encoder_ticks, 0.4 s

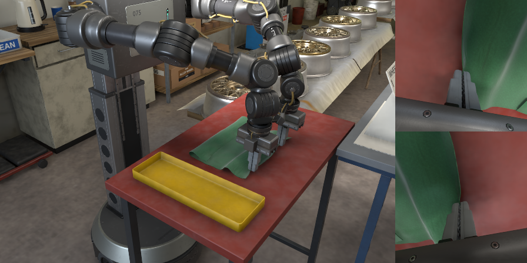R joints 93 -6 -128 47 -64 31 56, 634 -83 18, -6 0 -100, 100 3 -6, 2. L joints 94 -1 -125 54 -65 26 61, 623 100 16, -6 0 -100, -100 -3 6, 2. Torso joints 738. Base. Camera 1097 -855 642, -58 65 -50, 75 66 -1
3111,1981,588,2584,1322,2399,2690,2,3116,2034,631,2667,1312,2340,2739,2,738,0,0,2048

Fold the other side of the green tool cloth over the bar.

3207,2068,701,2809,1255,2321,2779,0,3203,2107,721,2863,1252,2289,2828,0,738,0,0,2048
